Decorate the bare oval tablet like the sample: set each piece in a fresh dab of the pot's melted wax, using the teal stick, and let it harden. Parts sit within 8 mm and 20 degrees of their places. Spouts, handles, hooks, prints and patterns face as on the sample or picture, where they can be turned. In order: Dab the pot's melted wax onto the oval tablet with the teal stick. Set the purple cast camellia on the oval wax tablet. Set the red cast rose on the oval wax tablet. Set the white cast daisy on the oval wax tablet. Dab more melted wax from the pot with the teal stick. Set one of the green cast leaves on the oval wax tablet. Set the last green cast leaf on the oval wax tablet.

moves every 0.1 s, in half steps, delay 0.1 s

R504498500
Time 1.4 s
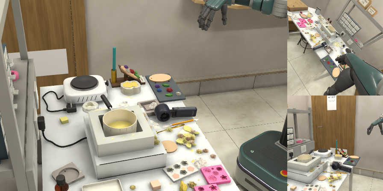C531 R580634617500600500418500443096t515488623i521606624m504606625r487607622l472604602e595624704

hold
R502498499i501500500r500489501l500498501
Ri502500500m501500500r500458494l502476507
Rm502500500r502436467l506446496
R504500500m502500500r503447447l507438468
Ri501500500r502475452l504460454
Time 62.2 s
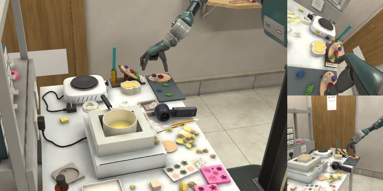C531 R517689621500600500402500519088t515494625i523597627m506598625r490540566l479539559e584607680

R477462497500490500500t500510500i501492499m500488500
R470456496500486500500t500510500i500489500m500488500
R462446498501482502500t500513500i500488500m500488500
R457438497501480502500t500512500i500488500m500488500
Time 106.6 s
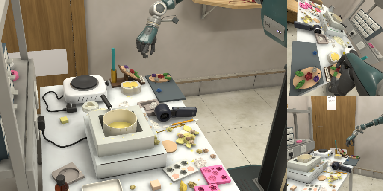C531 R510678629500600500450500413017t517524606i517570608m506544574r490540566l478539560e589599683

hold
hold
hold
hold
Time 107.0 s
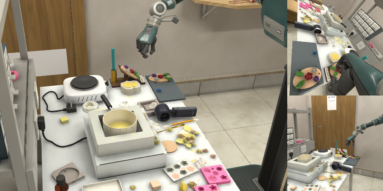C531 R510679629500600500450500413017t517524606i517570608m506544574r490540566l478539560e589599683

hold
hold
hold
hold
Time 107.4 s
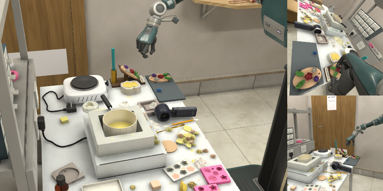C531 R510678629500600500450500413017t517524606i517570608m506544574r490540566l478539560e589599683

hold
hold
hold
hold
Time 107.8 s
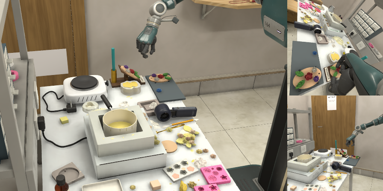C531 R510678629500600500450500413017t517524606i517570608m506544574r490540566l478539560e589599683

hold
hold
hold
hold
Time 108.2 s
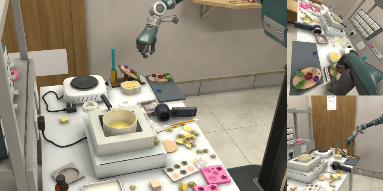C531 R510678629500600500450500413017t517524606i517570608m506544574r490540566l478539560e589599683

hold
hold
hold
hold
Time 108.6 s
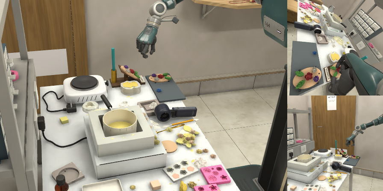C531 R510678629500600500450500413017t517524606i517570608m506544574r490540566l478539560e589599683

hold
hold
hold
hold
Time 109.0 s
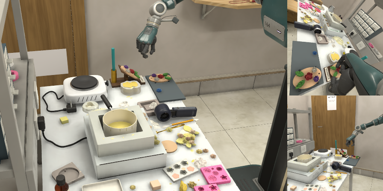C531 R510678629500600500450500413017t517524606i517570608m506544574r490540566l478539560e589599683

hold
hold
hold
hold
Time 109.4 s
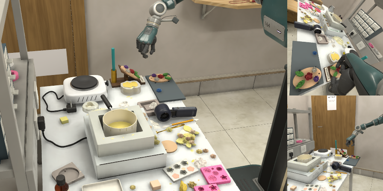C531 R510678629500600500450500413017t517524606i517570608m506544574r490540566l478539560e589599683

hold
hold
hold
hold
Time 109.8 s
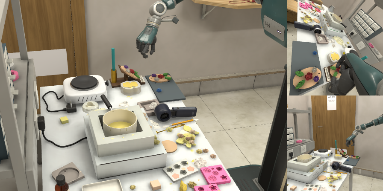C531 R510678629500600500450500413017t517524606i517570608m506544574r490540566l478539560e589599683

hold
hold
hold
hold
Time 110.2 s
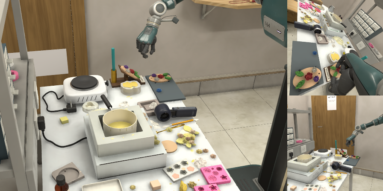C531 R510678629500600500450500413017t517524606i517570608m506544574r490540566l478539560e589599683

hold
hold
hold
hold
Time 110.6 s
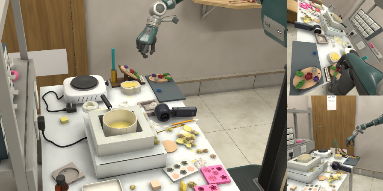C531 R510678629500600500450500413017t517524606i517570608m506544574r490540566l478539560e589599683

hold
hold
hold
hold
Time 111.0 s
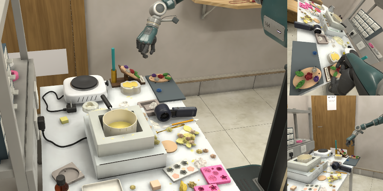C531 R510678629500600500450500413017t517524606i517570608m506544574r490540566l478539560e589599683

hold
hold
hold
hold
